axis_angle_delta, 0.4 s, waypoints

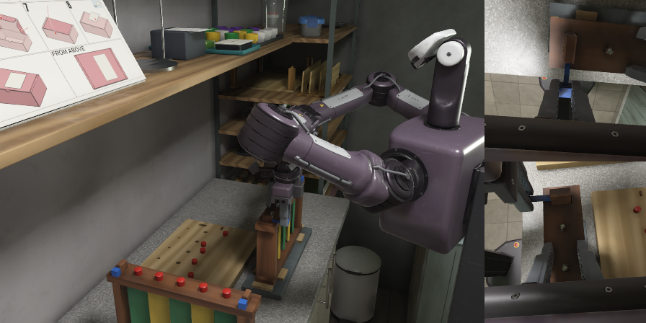R 426 156 235, -25 57 -78, 91 41 0, 30. L 346 210 235, -1 0 -100, 40 -92 0, 15. Base. Camera -315 1049 828, 65 -66 -37, -71 -70 0

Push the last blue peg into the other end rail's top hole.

right position: -0.1 -0.1 -1.0; rotation: -0.94 0.28 -0.18 0.6; gripper: 3.0
left position: 0.6 0.3 0.0; rotation: 0.69 -0.62 0.37 0.1; gripper: 0.0
base: 0.0 0.0 0.0
